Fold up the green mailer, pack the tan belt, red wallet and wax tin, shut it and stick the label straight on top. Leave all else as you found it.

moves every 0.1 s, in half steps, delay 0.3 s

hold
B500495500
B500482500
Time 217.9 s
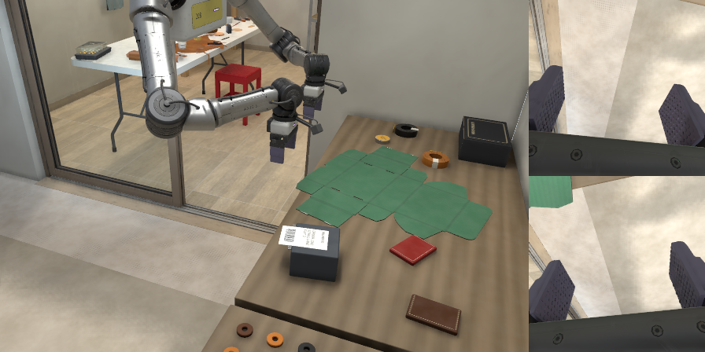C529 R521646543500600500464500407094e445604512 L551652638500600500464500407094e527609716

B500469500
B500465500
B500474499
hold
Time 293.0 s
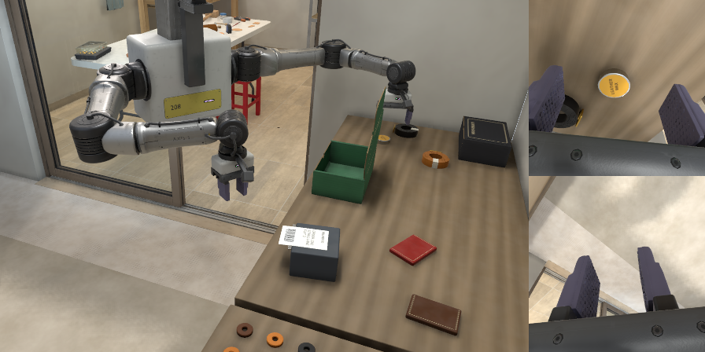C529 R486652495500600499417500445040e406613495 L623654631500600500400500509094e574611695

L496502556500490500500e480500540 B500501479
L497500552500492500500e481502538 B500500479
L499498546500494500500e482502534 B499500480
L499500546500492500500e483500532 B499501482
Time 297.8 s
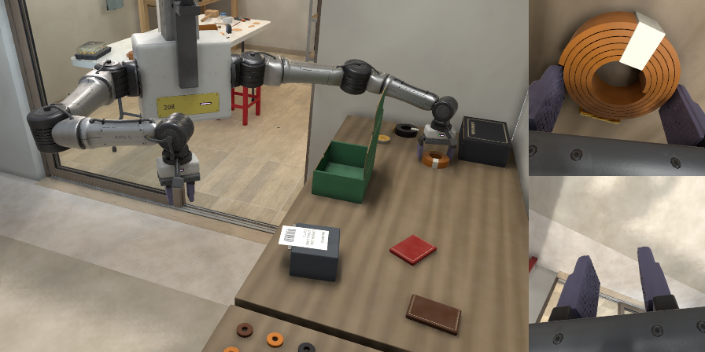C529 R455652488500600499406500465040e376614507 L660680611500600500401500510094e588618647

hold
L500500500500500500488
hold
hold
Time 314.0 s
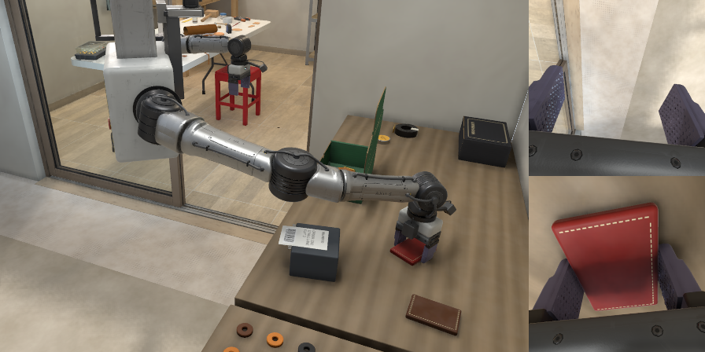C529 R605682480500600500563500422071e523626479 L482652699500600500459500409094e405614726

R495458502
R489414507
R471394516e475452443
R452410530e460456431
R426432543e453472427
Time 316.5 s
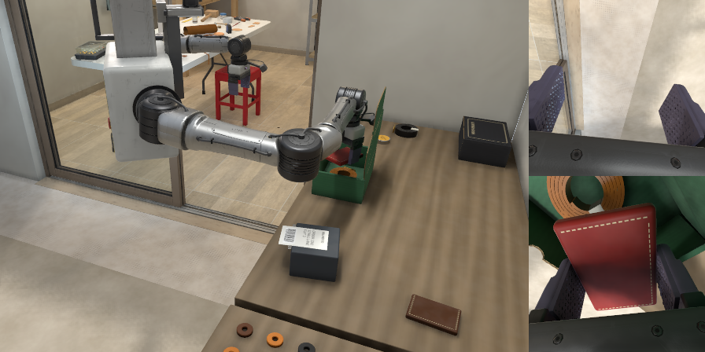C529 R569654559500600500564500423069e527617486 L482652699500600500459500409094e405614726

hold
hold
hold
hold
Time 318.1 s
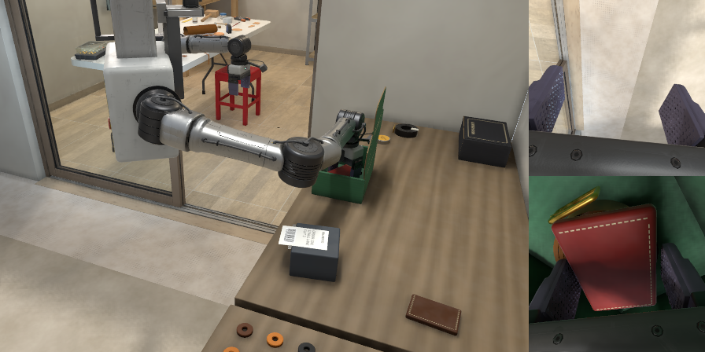C529 R572675566500600500565500424082e529627496 L482652698500600500459500409094e405614726

hold
R499462502 L515500480500484500488
R497422501e504460495 L531500460500468500500
R489398501e503448491 L541500448500460500500
R475408498e501452485 L543500449500460500500
R453438501 L538500450500460500500
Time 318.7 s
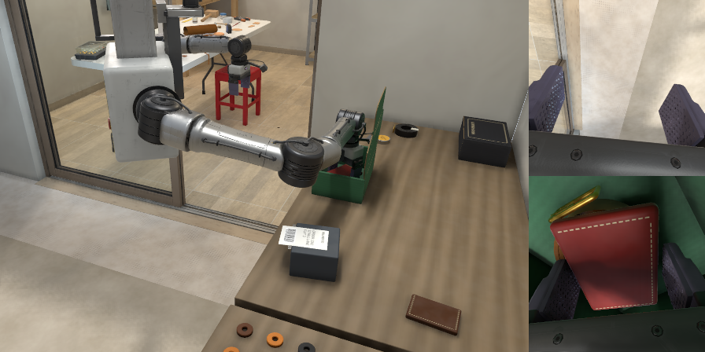C529 R571673567500600500565500424082e530626496 L483652697500600500463500407094e407614726

R440468503 L536500451500460500500
R444484504 L536498451500460500500
R459492503 L538500452500460500500
R478496501 L536500455500464500500
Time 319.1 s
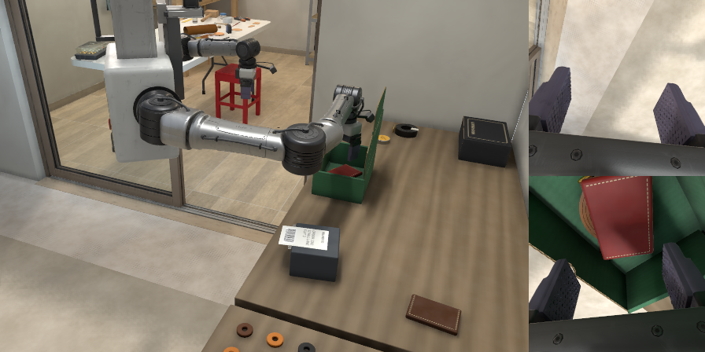C529 R566655567501600500565500424082e530617494 L491652687500600500491500400082e420617725

L529500464500472500500
L516500478500484500500
hold
hold
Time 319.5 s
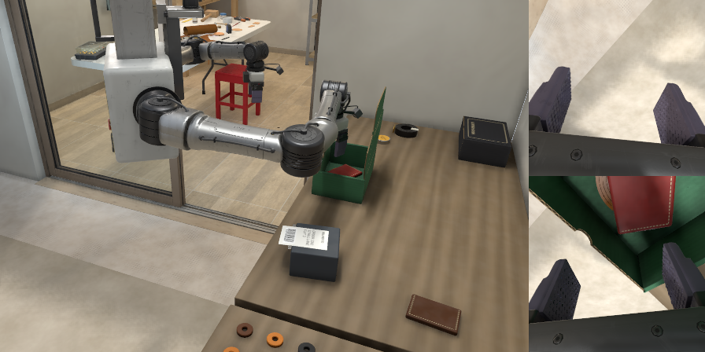C529 R557653567501600500565500424082e529617491 L499652677500600501519501402082e433619723

hold
B500501499
B502503493
B506508482
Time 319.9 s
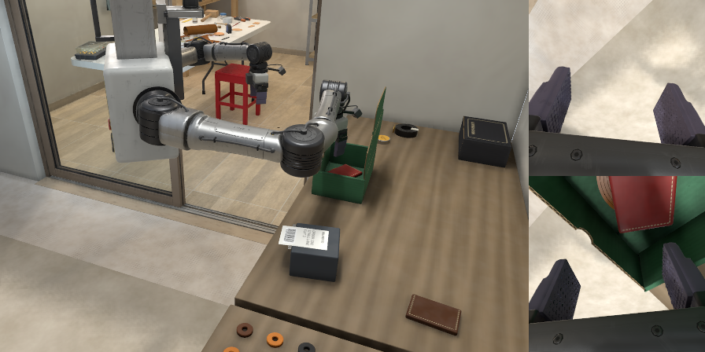C529 R557653567500600500565500424082e529617491 L501652674499600501526501404082e437620722

B511515468
B515522455
B518528444
B520533435
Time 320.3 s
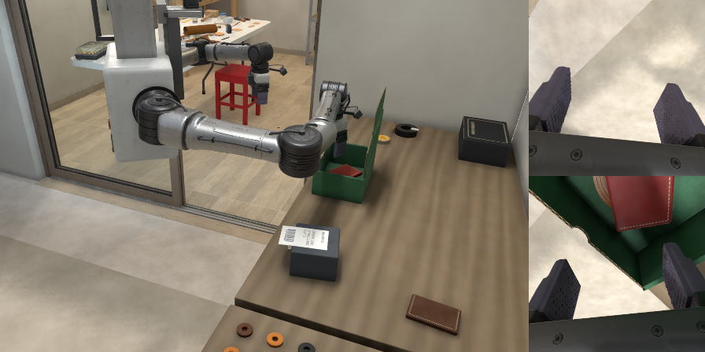C529 R557653565500600500563500422082e528617490 L504652673499600500524501403082e441620723

B521538428
B520542424
B519544422
B516544422
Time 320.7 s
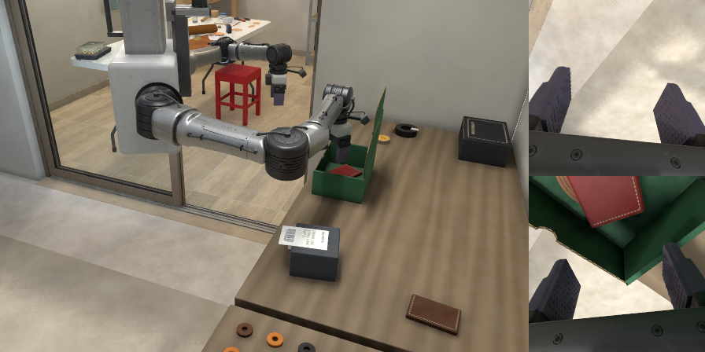C529 R559653556501600500550500413082e518617486 L523652671500600501509501400082e468620729

B512543425
B509540431
R496500499 B507536438
B504530448
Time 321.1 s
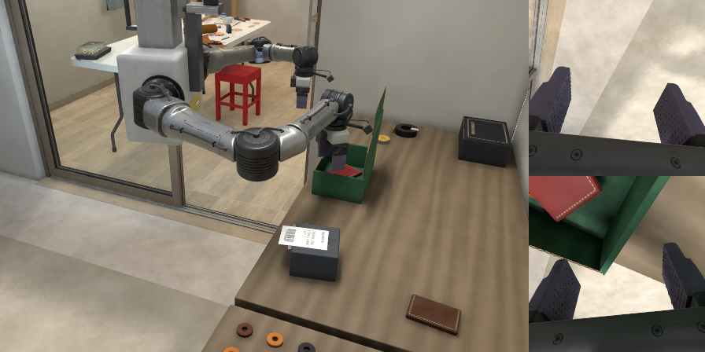C529 R556653544501600500529500404082e500617485 L546652665500600501486501401082e506620733

B502523459
B501516472
B500508486
hold
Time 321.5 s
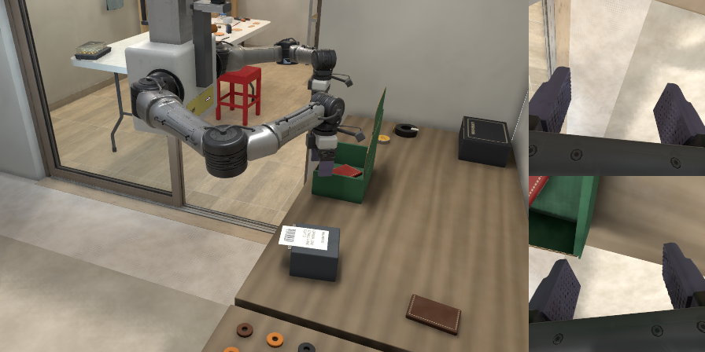C529 R548653536501600500511500401082e482617488 L561652656500600501468501405082e534620731

hold
hold
hold
hold
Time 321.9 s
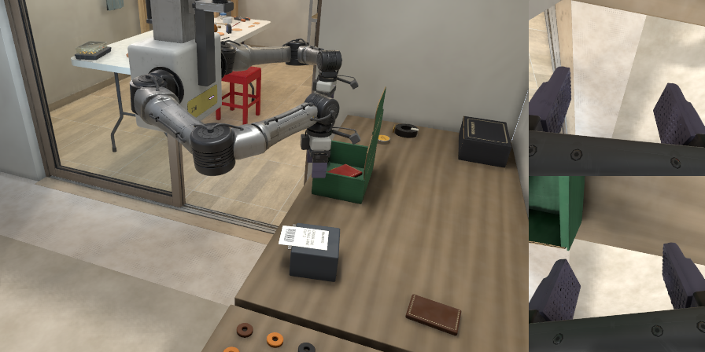C529 R545653534501600500506500400082e476617490 L564652653500600501463501407082e541620730

hold
hold
L507500498
L546502497
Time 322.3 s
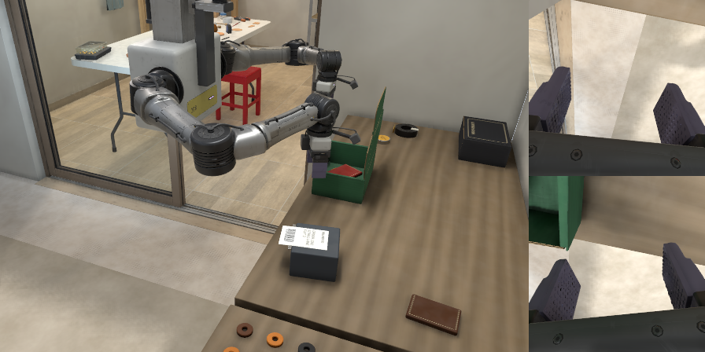C529 R545653534500600500506500400082e477617490 L564652653500600501463501407082e541620730

L588504496
L612504494
L614504494
L614506494
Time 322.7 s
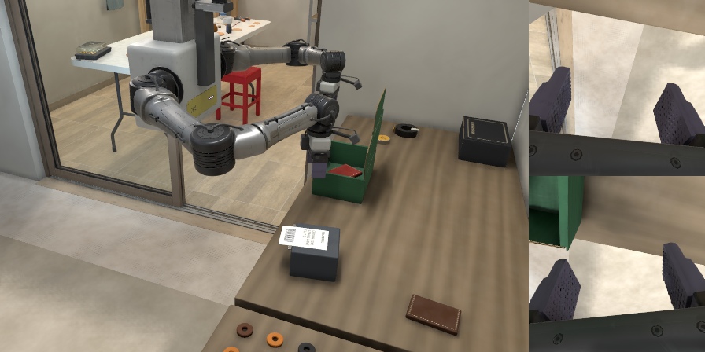C529 R544653534500600500506500400082e477617490 L570652653500600501463501407082e542620729

L612508494
L612512494501498498500e530494438
L608518493e530494432
L586536496e521504444
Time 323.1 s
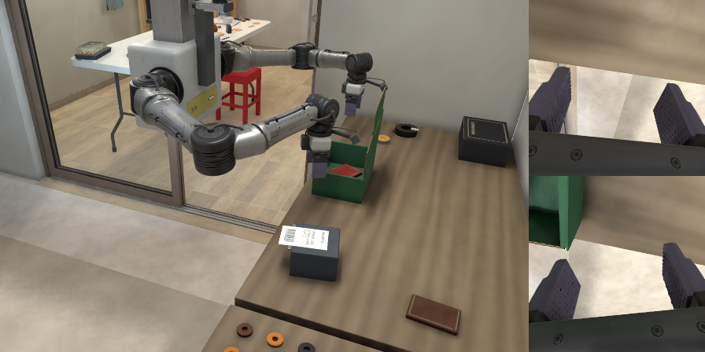C529 R545653534500600500506500400082e477617490 L594653652499600501463500407082e547621720

L558556497
L528558499
L509548499
L502528501
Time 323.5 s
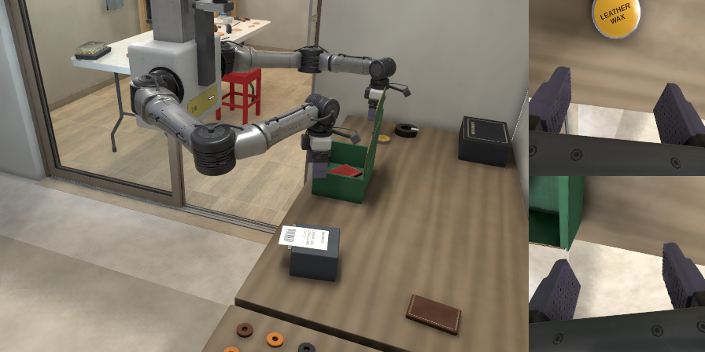C529 R545653534501600500506500400082e477617490 L614659651499600501464501407082e553621706

hold
hold
hold
L516522495
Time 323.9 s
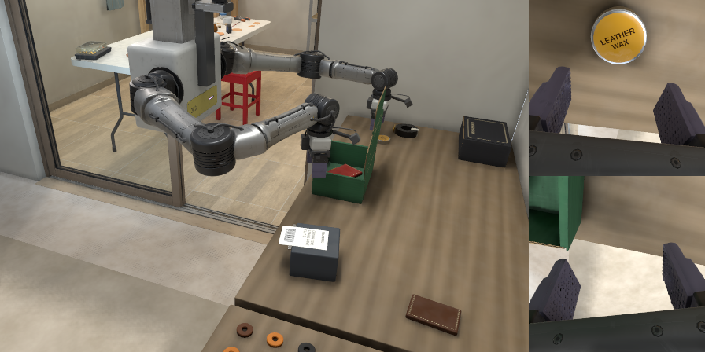C529 R545653534500600500506500400082e477617490 L616667651500600501464501407082e554625704

L532544492
L535556489
L529552491
L514546496
L506536500
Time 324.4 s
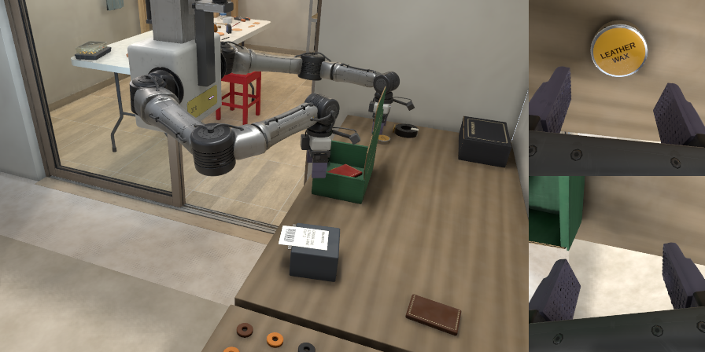C529 R545653534500600500506500400082e477617490 L619671650500600501464501407082e555626700

L502522501
hold
hold
L500500500500500500469
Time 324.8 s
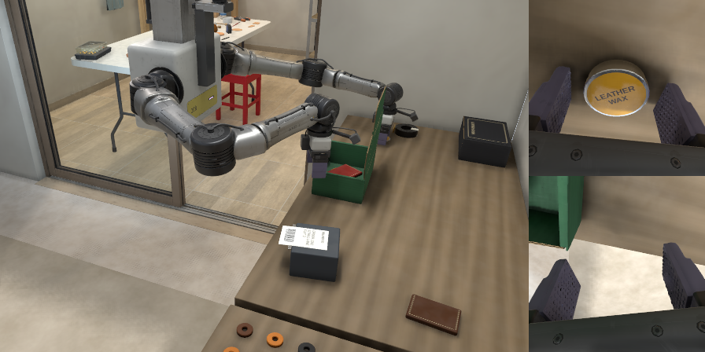C529 R545653534500600500506500400082e477617490 L623681649500600501464501407082e555630694

hold
hold
hold
hold
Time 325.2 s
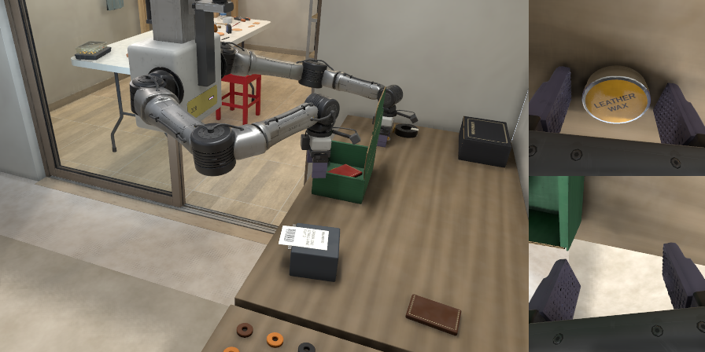C529 R545653534500600500506500400082e477617490 L623682649500600501464501407082e555631694

hold
hold
hold
L500498500500500500493
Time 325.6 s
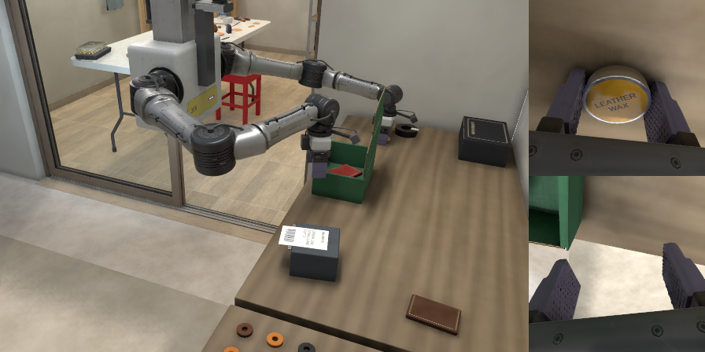C529 R545653534500600500506500400082e477617490 L623682649500600501464501407057e555631694

L500498500500500500504
hold
L500500500
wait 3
L499456497
L494412492
L481396475e505450510
L465412459
L449432438
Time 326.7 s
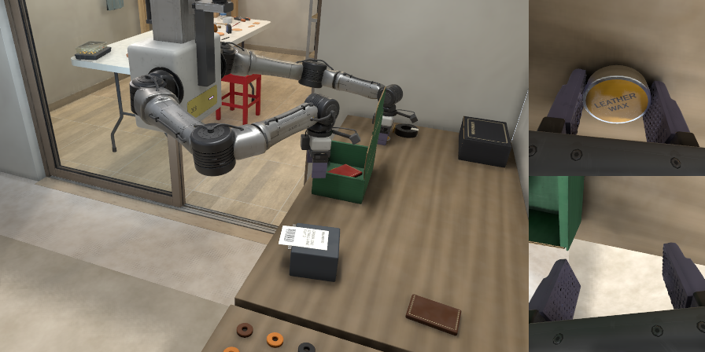C529 R545653534500600500506500400082e477617490 L623679649500600501464501407057e555630695

L439452426
L433468418
L433472418
L433474418500498500500
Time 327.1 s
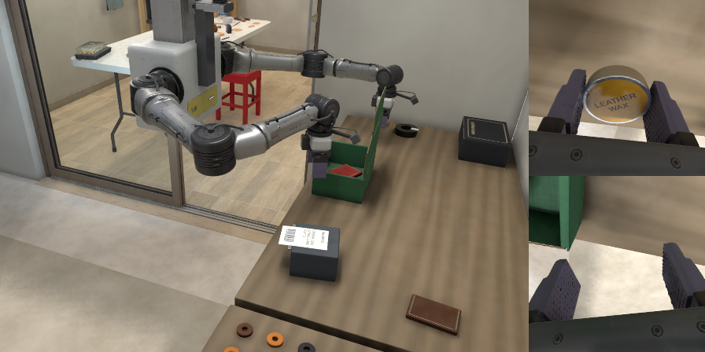C529 R545653534500600500506500400082e477617490 L616660641500600501464501407057e556621696

L433474418e507490462
L434476416e507486454
L434478414
L437484413
